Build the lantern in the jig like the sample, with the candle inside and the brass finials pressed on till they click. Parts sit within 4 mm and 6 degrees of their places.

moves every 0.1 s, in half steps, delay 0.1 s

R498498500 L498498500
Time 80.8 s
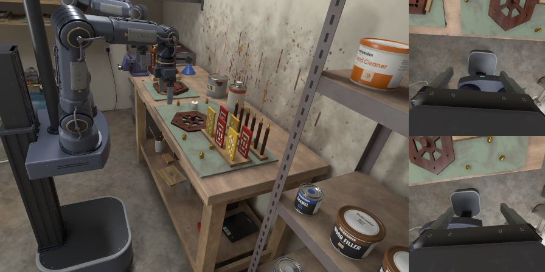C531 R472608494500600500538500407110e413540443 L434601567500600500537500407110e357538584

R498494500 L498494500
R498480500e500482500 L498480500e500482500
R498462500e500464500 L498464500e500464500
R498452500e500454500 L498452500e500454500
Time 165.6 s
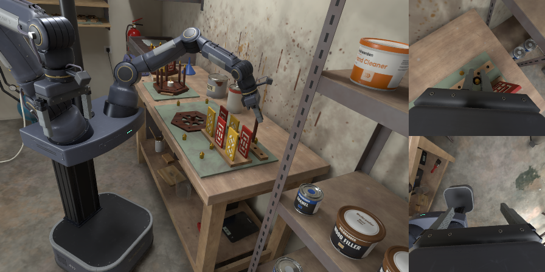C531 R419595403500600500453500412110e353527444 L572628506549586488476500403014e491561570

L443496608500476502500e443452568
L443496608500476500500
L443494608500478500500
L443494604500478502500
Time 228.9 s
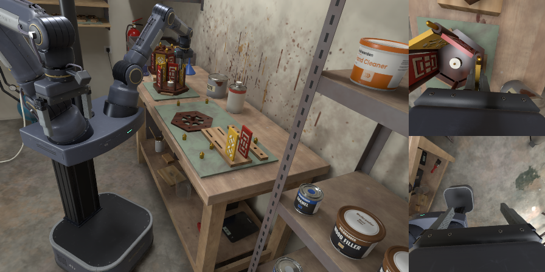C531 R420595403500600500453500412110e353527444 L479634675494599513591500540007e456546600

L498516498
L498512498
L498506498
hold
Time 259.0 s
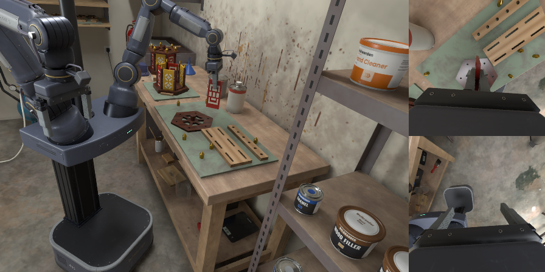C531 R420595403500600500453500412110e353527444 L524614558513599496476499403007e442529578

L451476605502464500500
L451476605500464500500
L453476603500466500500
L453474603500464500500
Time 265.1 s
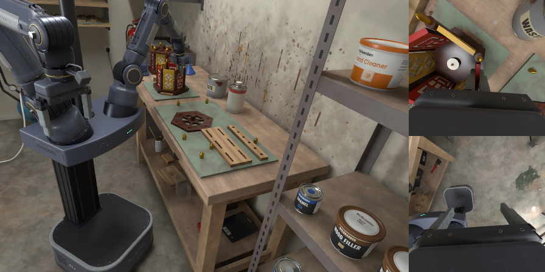C531 R420595403500600500453500412110e353527444 L478637656508599511581500441017e449536588

hold
L500492500
L500480500
L500458498
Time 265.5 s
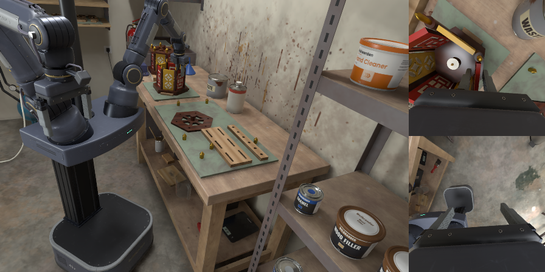C531 R420595403500600500453500412110e353527444 L478637655508599511581500441026e449535588

L503432492500502500500
L514428477500506500530
L529448454498510500500
L545474433498516502500
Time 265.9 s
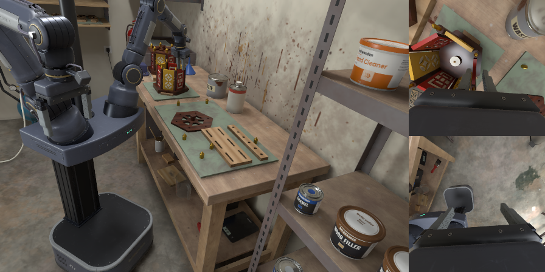C531 R419595403500600500453500412110e353527444 L480624652508599511579500439026e443531583

L554502413498520504500
L552520403496522504500
L545528395496522504500
L533528390496522504500
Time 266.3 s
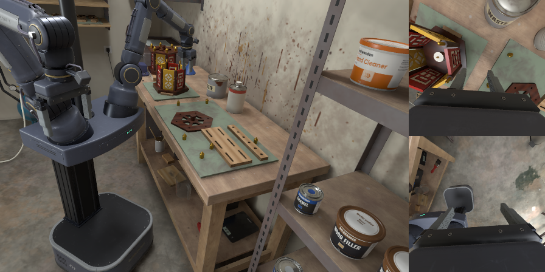C531 R420595403500600500453500412110e353527444 L491625634507599507569500428056e439529579

L525528391496522502500
L521528389496524502500
L517528389498524504500
L513528387498522504500
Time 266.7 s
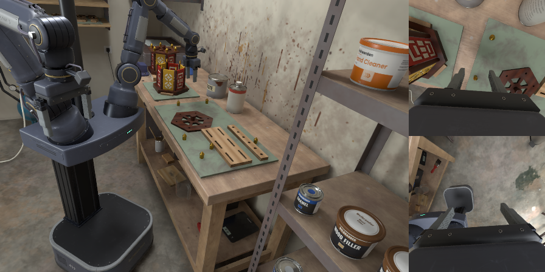C531 R420595403500600500453500412110e353527444 L497631611506600504556500417056e437528578

L509528388498522504500
L507526388496522504500
L505528388496522504500
L505528388498522504500
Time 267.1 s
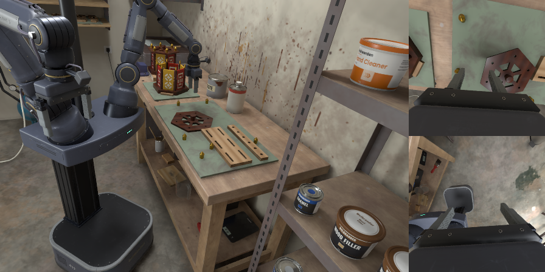C531 R420595403500600500453500412110e353527444 L500637587504600502542500409056e439528578

L505528386498522504500
L505530394498520504500
L502534406498518504500
L501534428498514502500
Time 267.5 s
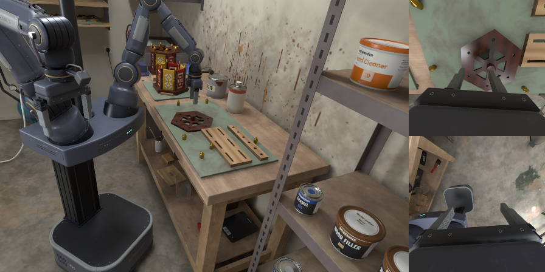C531 R420595403500600500453500412110e353527444 L501644564501600501528500404056e449530577

L500530462498508500500
L499520486
L498510498
L498502500500500500500
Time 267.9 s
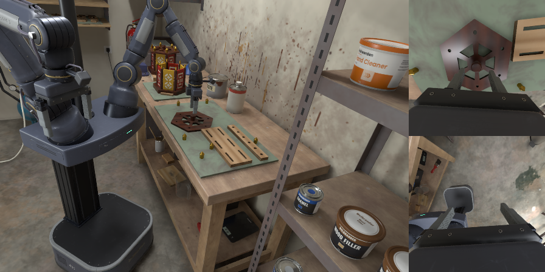C531 R420595403500600500453500412110e353527444 L502650556500600500523500403056e454532575

L498500502
hold
hold
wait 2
L500500504
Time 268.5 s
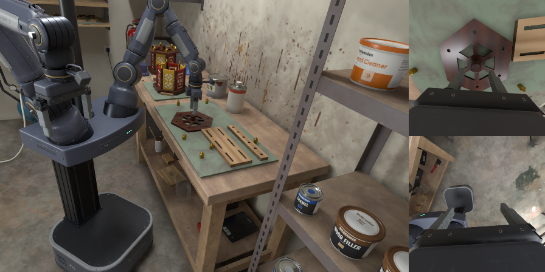C531 R420595403500600500453500412110e353527444 L502650556500600500523500403056e454532575

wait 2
L498498500
hold
L498500500
L498508502
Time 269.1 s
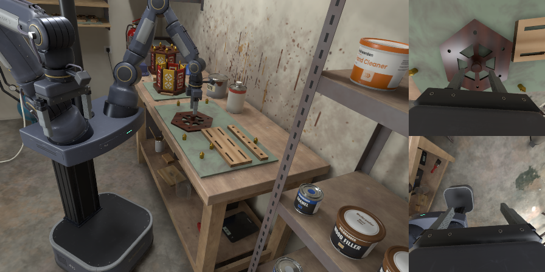C531 R420595403500600500453500412110e353527444 L502650556500600500523500403056e454532575

L498520502
L500536500
L500546500
L498542500
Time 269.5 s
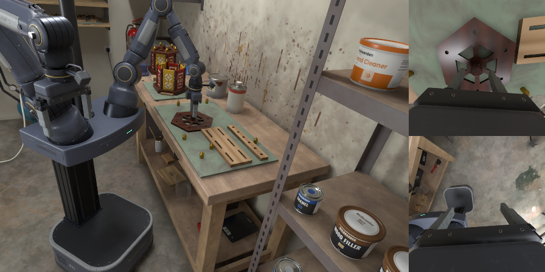C531 R420595403500600500453500412110e353527444 L502657556500600500523500403056e460535575

L498530502
L498514502
hold
hold
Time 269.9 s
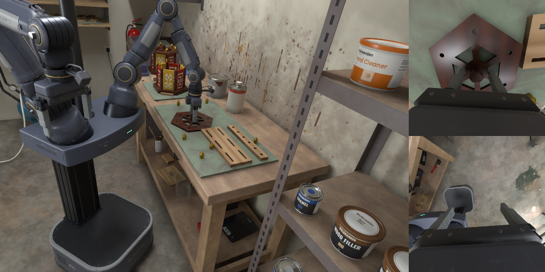C531 R420595403500600500453500412110e353527444 L502661556500600500523500403056e463537574

L496498500500500500460
L498498500500500500460
L498498500500500500460
L498498502500500500460
L498500502500500500461
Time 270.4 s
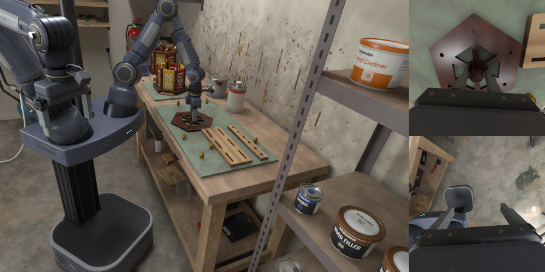C531 R420595403500600500453500412110e353527444 L502661556500600500523500403029e463536574

hold
L498498500
L498486500
L498470502
L495444512
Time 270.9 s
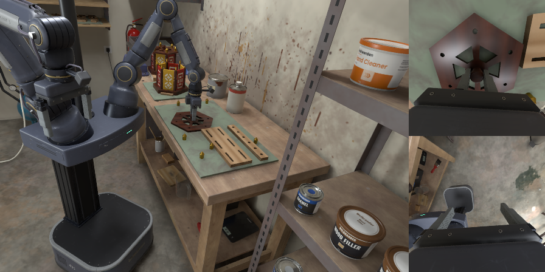C531 R420595403500600500453500412110e353527444 L502660556500600500523500403029e461535574

L490420523500496500500
L483408543500492500500
L478412561500490500500
L473422576500488500500
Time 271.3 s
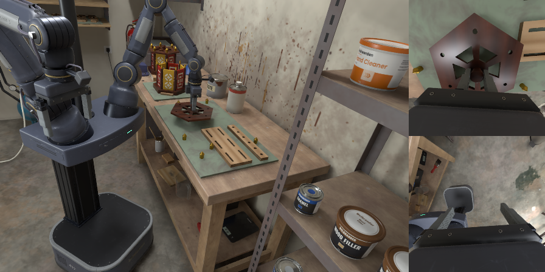C531 R420595403500600500453500412110e353527444 L500644563500600500526500403029e443529577

L470430584500488500500
L466440588500488500500
L466444594500486500500
L463448598500484500500
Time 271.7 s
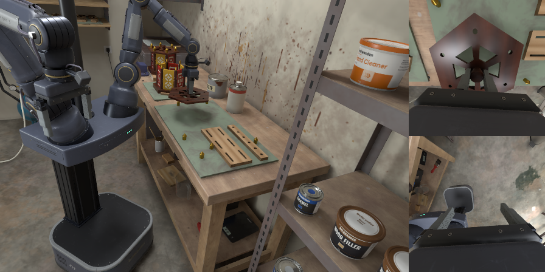C531 R420595403500600500453500412110e353527444 L493629581500600500535500406029e427526577

L465452598502484500500
L465454598502484500500
L465456598500484500500
L465456598500484500500
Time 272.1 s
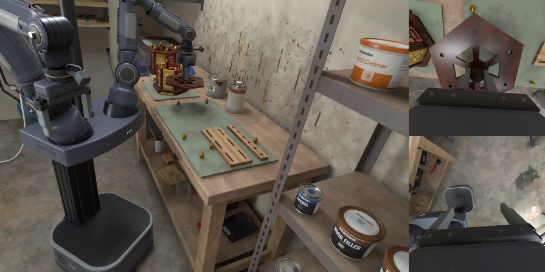C531 R419595403500600500453500412110e353527444 L486620601500600500545500411029e420525575

L463458602502486500500
L465460600502486500500
L463462602502484500500
L463466602500484500500
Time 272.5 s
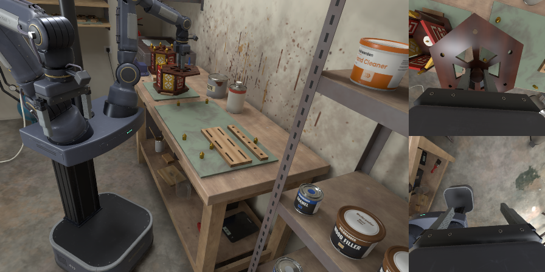C531 R419595403500600500453500412110e353527444 L478611622500600500555500416029e423525575

L463468604500484500500
L463474604502484500500
L463480604502484500500
L461490606502484500500
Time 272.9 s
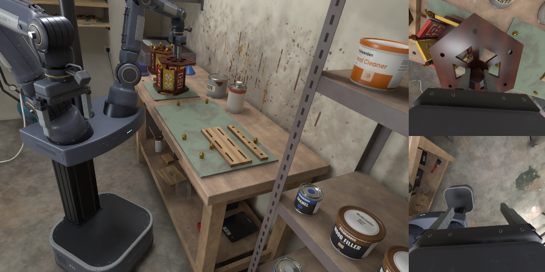C531 R419595403500600500453500412110e353527444 L470605644500600500564500423029e437528578

L463502604502486500500e581540551
L468524586502488500500e562544556
L476540563500492500500e543538549
L486538531502496500500
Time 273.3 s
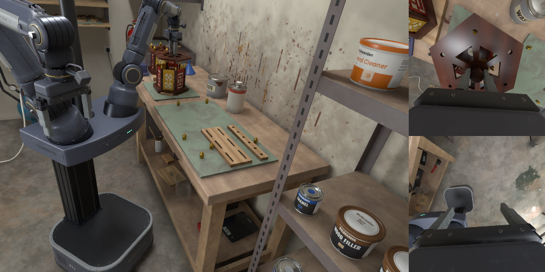C531 R420595403500600500453500412110e353527444 L463608664500600499571499430029e450536589

L495528510502498500500
L498516498
L500506498
hold
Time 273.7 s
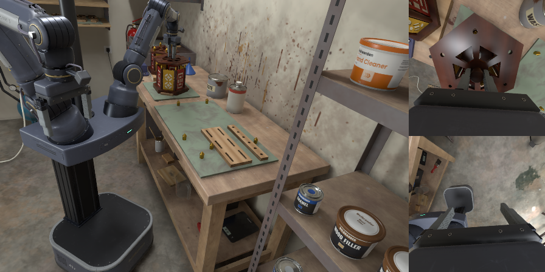C531 R420595403500600500453500412110e353527444 L462614667500600500572500431029e452538591

hold
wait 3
L498496496
hold
hold
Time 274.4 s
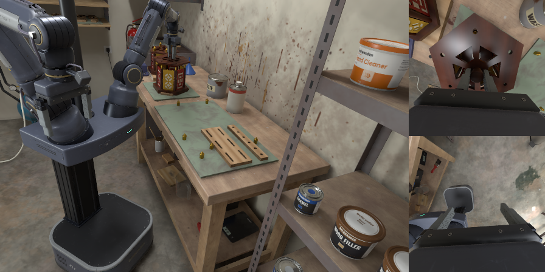C531 R420595403500600500453500412110e353527444 L462614666500600500572500431029e452537591

hold
L498502500
L498506500
L498510498
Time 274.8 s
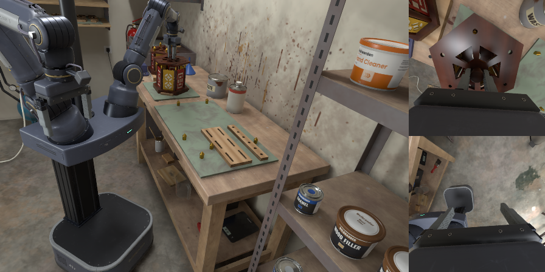C531 R420595403500600500453500412110e353527444 L462615666500600500572500431029e452538591

L498514498
L498516498
L498518500
L498518500
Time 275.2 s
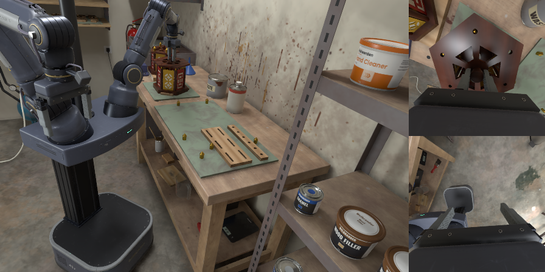C531 R420595403500600500453500412110e353527444 L462619666500600500572500431029e453538591

L498518498
L498514498
L498510500
L498504500
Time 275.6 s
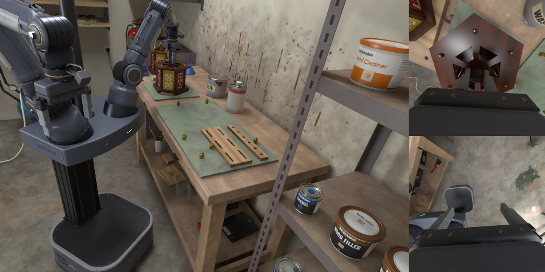C531 R420595403500600500453500412110e353527444 L462622666500600500572500431029e453539592

hold
hold
L498498498500500500521
hold
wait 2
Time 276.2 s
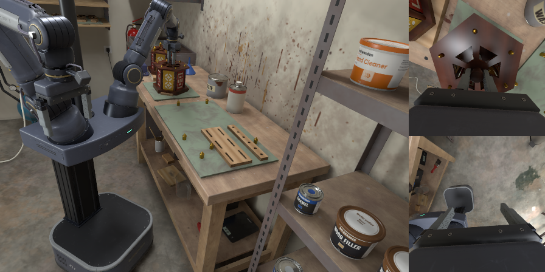C531 R420595403500600500453500412110e353527444 L462623666500600500572500431031e454539592

hold
hold
L498492498
L498480498
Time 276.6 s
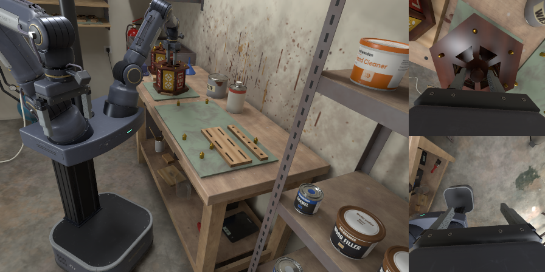C531 R420595403500600500453500412110e353527444 L462623666500600500572500431050e453539592

L501460492
L503440482
L509440460500502500492
L516460435
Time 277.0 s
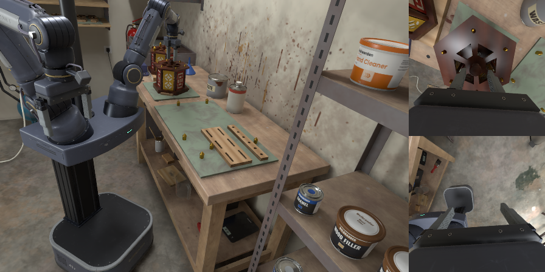C531 R420595403500600500453500412110e353527444 L463613664500600500572500431050e449535587

L522488413498502500500
L525516401498504500500
L525536399
L525546399500504500500
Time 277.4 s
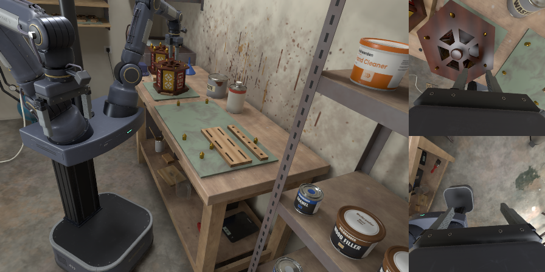C531 R419595403500600500453500412110e353527444 L468613646500600500570500429042e436527578

L525552399500504500500
L525554401500504500500
L524558405498504500500
L524562407498504500500
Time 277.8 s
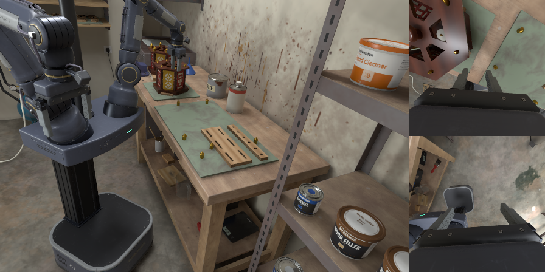C531 R419595403500600500453500412110e353527444 L473624625500600501569501427042e427525576

L522568413500504500500
L519578421500504500500
L514582439
L511586459
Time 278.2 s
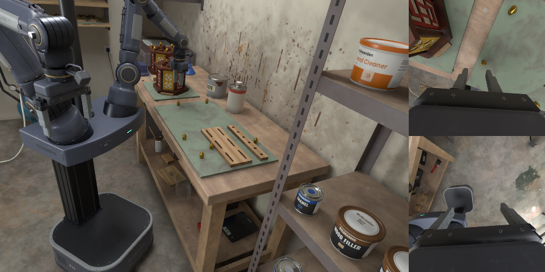C531 R419595403500600500453500412110e353527444 L478640607499600500566501425042e433527577

L505572478
L501548492
L498526498500502498500
L498512500
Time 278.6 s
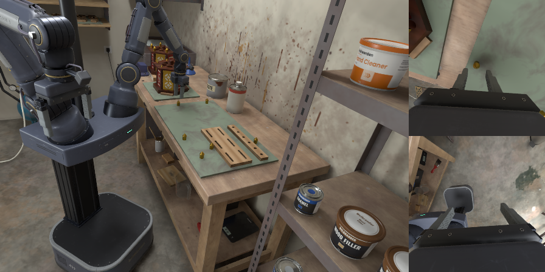C531 R420595403500600500453500412110e353527444 L480653603500600500566500425042e443529579

hold
hold
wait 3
L498500502
hold
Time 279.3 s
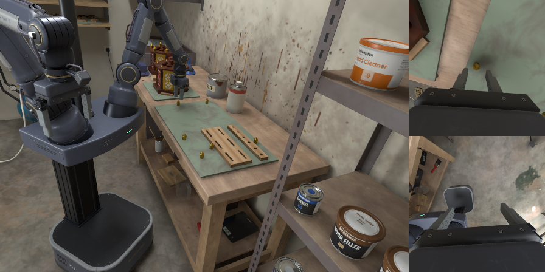C531 R420595403500600500453500412110e353527444 L480654603500600500566500425042e444530580

hold
hold
L500506500
L500516502
L500530502
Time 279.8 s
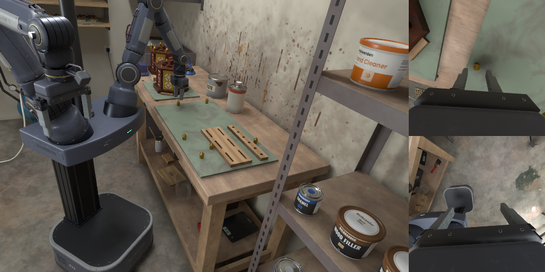C531 R419595403500600500453500412110e353527444 L480655603500600500566500425042e446530580

L500538502
L498536500
L498524500
hold
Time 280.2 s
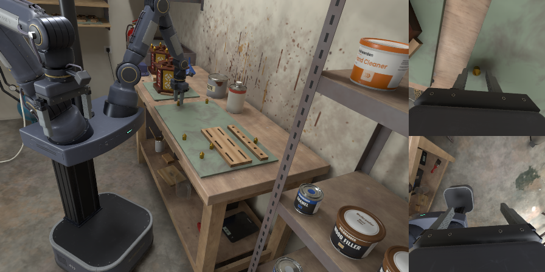C531 R420595403500600500453500412110e353527444 L480662603500600500566500425042e453534582

hold
hold
L498500500500500500460
L500500500500500500460
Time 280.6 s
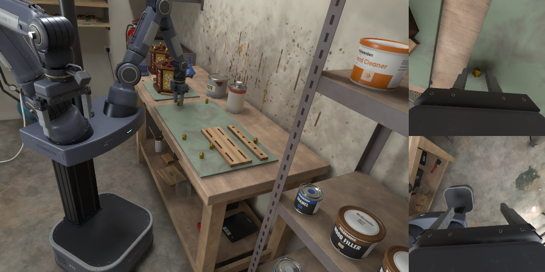C531 R420595403500600500453500412110e353527444 L480663604500600500566500425042e453534582

L500500500500500500460
L498498500500500500461
hold
hold
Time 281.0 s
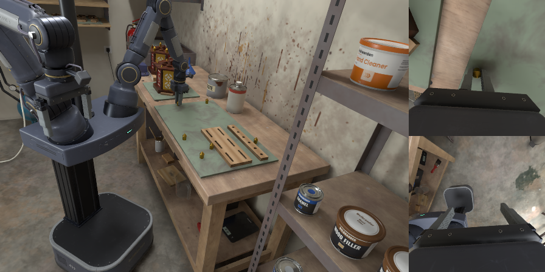C531 R420595403500600500453500412110e353527444 L480663603500600500566500425018e453534582

L500492502
L500480502
L498456502500498500500
L496430506
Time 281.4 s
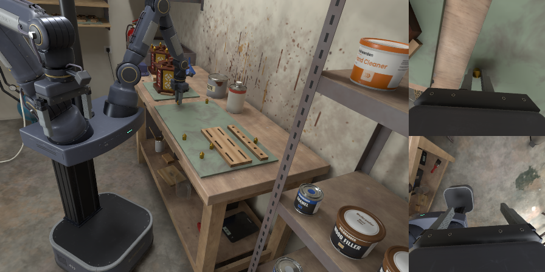C531 R420595403500600500453500412110e353527444 L480659604500600500566500425018e449532581

L493410516500496500500
L488398529500494500500
L485400545500490500500
L482408559498486500500
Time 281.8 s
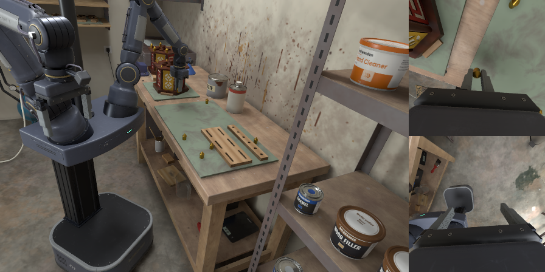C531 R419595403500600500453500412110e353527444 L478639610500600500569500428018e431526577

L477418575500484500500
L472430584500482500500
L470440592500480500500
L469448598500480502500
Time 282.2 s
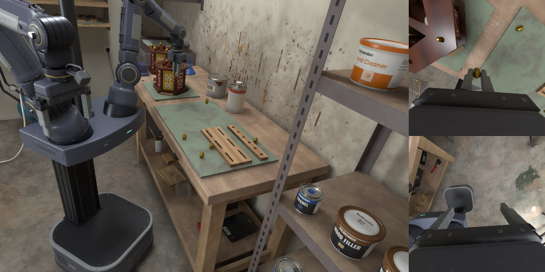C531 R419595403500600500453500412110e353527444 L472623627500600500578499438018e428525576

L469454600500478502500
L469458600502478500500
L467458602502478500500
L469460602502478500500
